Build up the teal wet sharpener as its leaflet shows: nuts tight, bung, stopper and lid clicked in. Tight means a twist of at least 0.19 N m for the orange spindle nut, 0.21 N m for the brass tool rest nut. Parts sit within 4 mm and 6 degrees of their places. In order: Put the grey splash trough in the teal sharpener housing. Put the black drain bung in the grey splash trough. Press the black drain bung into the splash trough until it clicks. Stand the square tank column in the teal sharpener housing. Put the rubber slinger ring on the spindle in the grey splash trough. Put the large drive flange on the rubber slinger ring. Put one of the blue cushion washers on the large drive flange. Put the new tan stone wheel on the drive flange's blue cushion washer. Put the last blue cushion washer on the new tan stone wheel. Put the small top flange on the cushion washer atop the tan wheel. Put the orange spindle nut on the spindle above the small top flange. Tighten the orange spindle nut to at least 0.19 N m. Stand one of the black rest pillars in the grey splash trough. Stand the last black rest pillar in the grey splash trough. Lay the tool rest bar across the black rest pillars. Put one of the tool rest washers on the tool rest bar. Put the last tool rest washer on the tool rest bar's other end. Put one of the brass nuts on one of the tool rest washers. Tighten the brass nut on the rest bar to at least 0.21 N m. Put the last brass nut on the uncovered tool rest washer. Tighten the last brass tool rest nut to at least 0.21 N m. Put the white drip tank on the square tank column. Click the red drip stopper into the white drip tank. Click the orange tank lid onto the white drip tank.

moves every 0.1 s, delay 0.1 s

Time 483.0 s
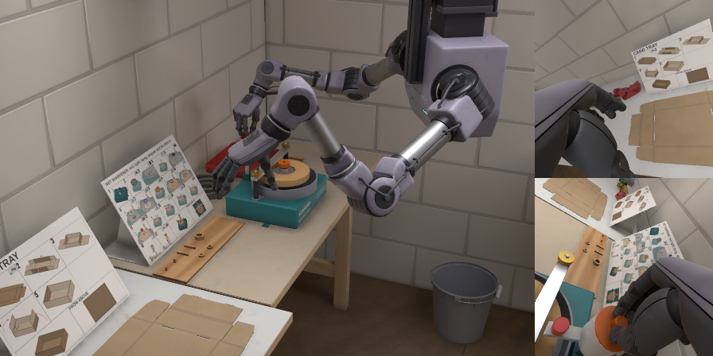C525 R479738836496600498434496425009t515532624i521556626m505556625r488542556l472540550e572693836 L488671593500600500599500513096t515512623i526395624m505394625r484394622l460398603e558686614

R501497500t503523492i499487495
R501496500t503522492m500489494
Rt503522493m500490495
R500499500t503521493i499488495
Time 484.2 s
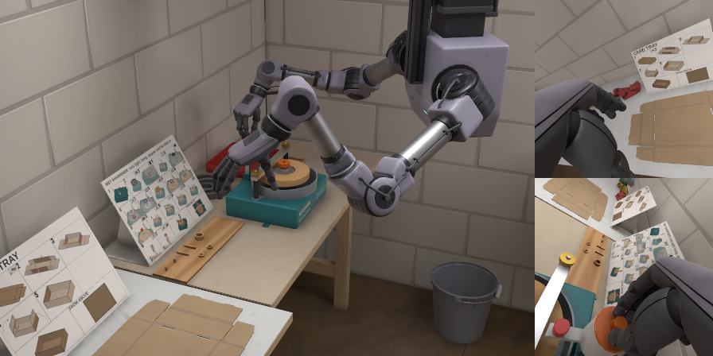C525 R479738835498600499434498425013t515529624i521558626m505557625r488542555l472540550e573693836 L488671593500600500599500513096t515512623i526395624m505394625r484394622l460398603e558685614

R501499488t500498500i500503500m500503500
R497500489t501495500i501508500m500509500r500499503l500499503
R494501493t501492500i501511500m500512500r500498506l501498505
R492500498t500493500i501511500m500511500r500497507l501498506
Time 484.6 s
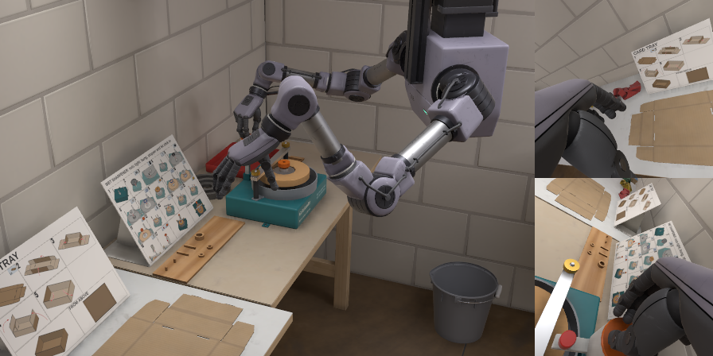C525 R479737831500600500434500425022t515526624i522563626m505563625r488542557l472540552e571695834 L488671593500600500599500513096t515512623i526395624m505394625r484394622l460398603e558686614

R492500502t500496500r500499506l500498505
R492500504t500499500r500500505l500499504
R492500504t500501500
R492500504
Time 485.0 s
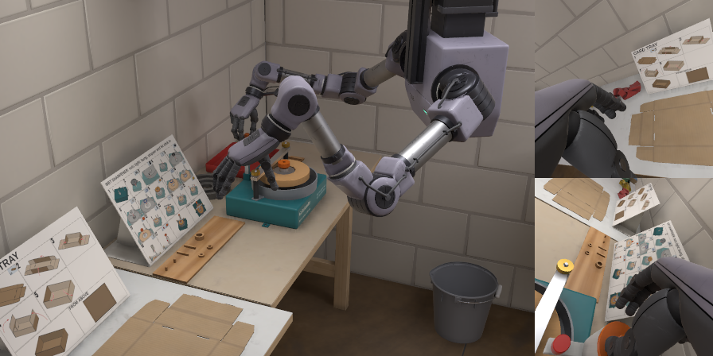C525 R476737832500600499434499425036t515521624i523572626m505571625r489540565l473537558e567695831 L488671593500600500599500513096t515512623i526395624m505394625r484394622l460398603e558686614

R493500502l500500501
R497500501
R502501500
R504501499
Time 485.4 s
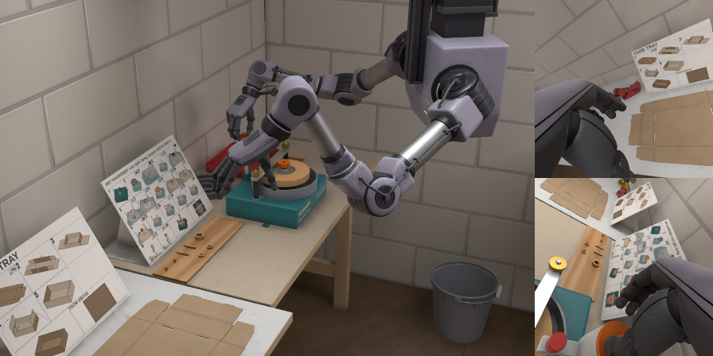C525 R474737833500600499434500425035t515521624i523572626m505571625r489540566l473537559e565695830 L488671593500600500599500513096t515512623i526395624m505394625r484394622l460398603e558686614

R504500498t499501500
R503500498
R503500499
R503500499
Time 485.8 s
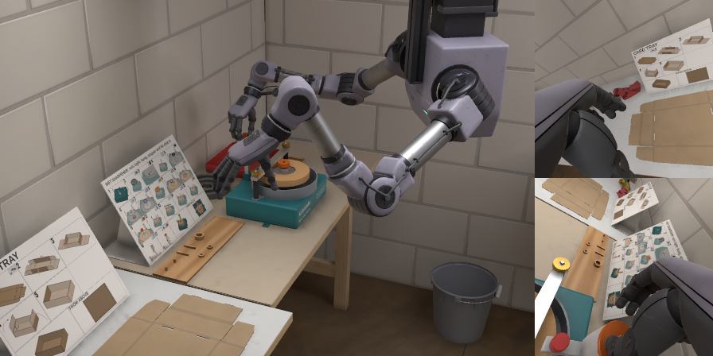C525 R475737832500600500434500425034t515522624i523572626m505571625r489540566l473537559e567696831 L488671593500600500599500513096t515512623i526395624m505394625r484394622l460398603e558686614

R503500498
R503500498
R503500499
R503499499
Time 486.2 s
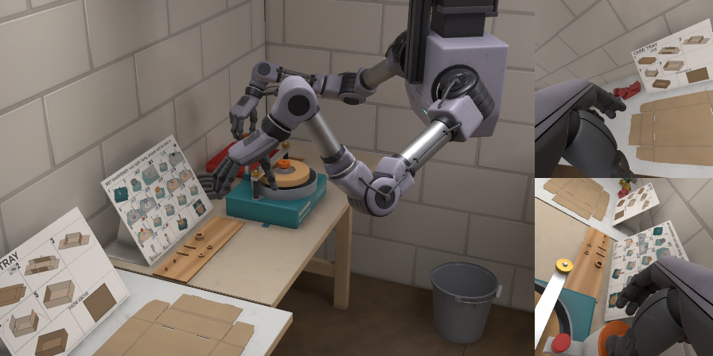C525 R477737831500600500434499425034t514522624i523572626m505571625r489540566l473537559e569696832 L488671593500600500599500513096t515512623i526395624m505394625r484394622l460398603e558685614

R503497499t501500500
R502497499
hold
hold
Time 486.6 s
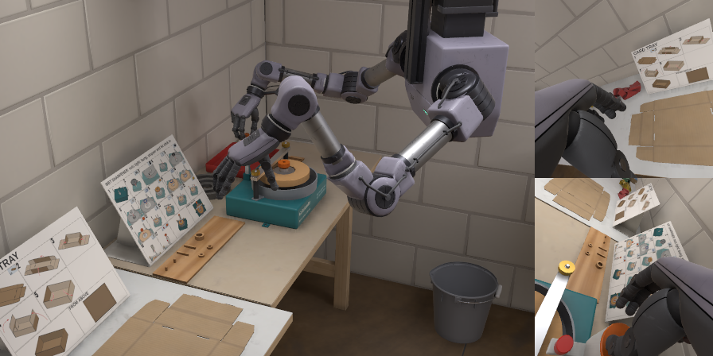C525 R478736831500600500434500425034t515522624i523572626m505571625r489540566l473537559e570695834 L488671593500600500599500513096t515512623i526395624m505394625r484394622l460398603e558685614

R503491498
R507481497
R512473497
R515469494
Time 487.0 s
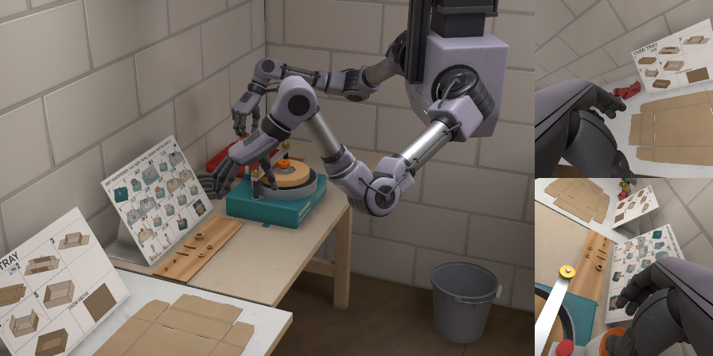C525 R480731830500600500434500425034t515522624i523572626m505571625r489540566l473537559e574691838 L488671593500600500599500513096t515512623i526395624m505394625r484394622l460398603e558685614

R517468492
R516471493
R512477494
R508484496
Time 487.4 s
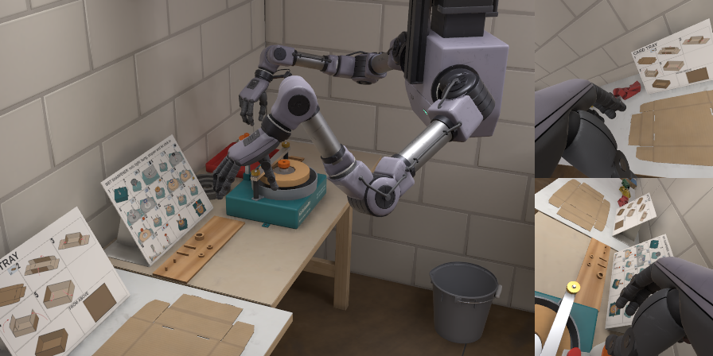C525 R487718827500600500434500425034t515522624i523572626m505571625r489540566l473537559e582678848 L488671593500600500599500513096t515512623i526395624m505394625r484394622l460398603e558685613

R504492498
hold
hold
hold
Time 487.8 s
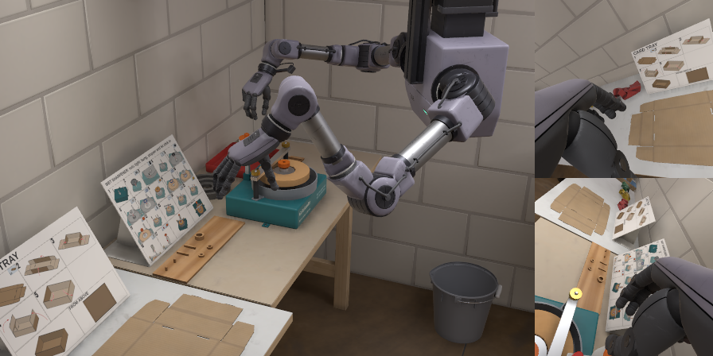C525 R488715826500600500434500425034t515522624i523572626m505571625r489540566l473537559e583674850 L488671593500600500599500513096t515512623i526395624m505394625r484394622l460398603e558686613

hold
hold
hold
hold
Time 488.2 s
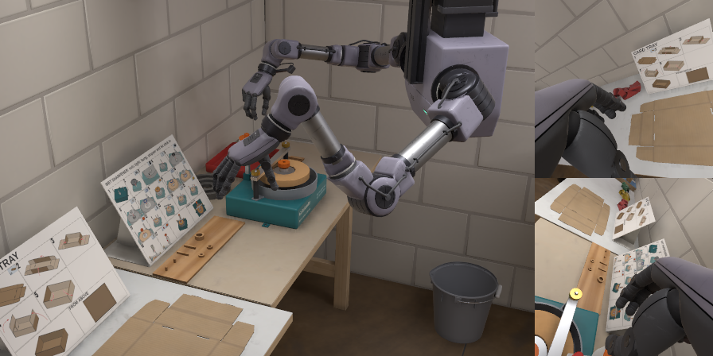C525 R488715826500600500434499425034t515522624i523572626m505571625r489540566l473537559e583674850 L488671593500600500599500513096t515512623i526395624m505394625r484394622l460398603e558686614

hold
hold
hold
hold
